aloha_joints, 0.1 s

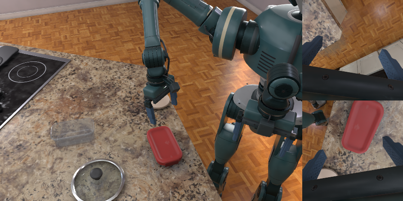R joints -6 121 -8 127 -61 54 -51, 330 -333 160, 3 19 -98, 98 -22 -1, 110. L joints 106 12 -90 92 -74 93 -100, 416 -17 251, 0 0 -100, 0 100 0, 110. Torso joints 489. Camera 954 -50 821, -66 -35 -67, -46 89 -2
[1.852, 0.212, -1.564, 1.599, -1.294, 1.628, -1.745, 1.00, -0.110, 2.109, -0.135, 2.215, -1.072, 0.940, -0.894, 1.00, 0.489]

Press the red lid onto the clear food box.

[1.855, 0.212, -1.562, 1.597, -1.291, 1.631, -1.746, 1.00, -0.155, 2.140, -0.191, 2.236, -1.121, 0.782, -0.633, 1.00, 0.488]
